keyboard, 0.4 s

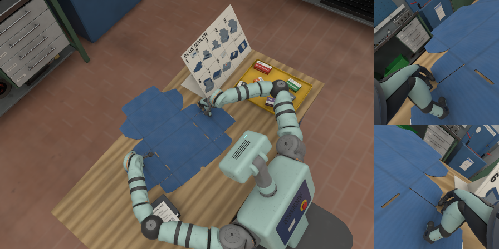R -52 1421 857, -6 98 -18, -57 11 81, 28, tips 13 11 91, 13 67 91, 6 36 62. L -378 1421 598, 19 98 2, 66 -11 -74, 29, tips 13 -11 90, 13 -68 91, 5 -37 63. Base. Camera 1423, -9 87 48, 99 10 0

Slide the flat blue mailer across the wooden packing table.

R> d23 r1 w28 q7 index 0 1 1 L> d55 r1 s7 q6 x1
